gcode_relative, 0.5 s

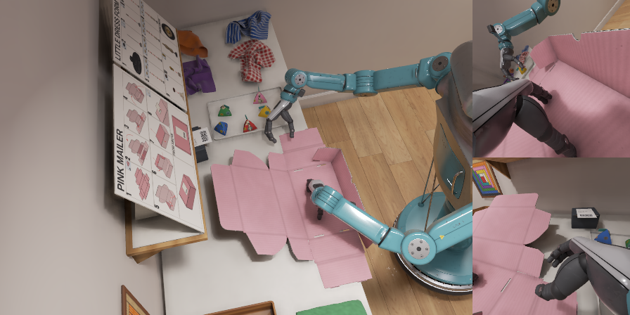R 681 -241 847, -11 68 -72, 99 3 -12, 50, tips 15 14 124, 22 79 126, 4 79 126. L 617 22 794, 14 -3 -99, -1 100 -3, 96, tips 16 13 123, 21 -101 126, 4 -97 125. Base. Camera 821 821 2213, 3 -59 -80, -98 12 -12

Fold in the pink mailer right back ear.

T1 G91 G1 X37.9 Y17.6 Z-29.1 A4.4 B8.9 C-8.5 S49.5
T2 G91 G1 X0.0 Y0.0 Z0.0 A0.0 B0.0 C0.0 S94.2
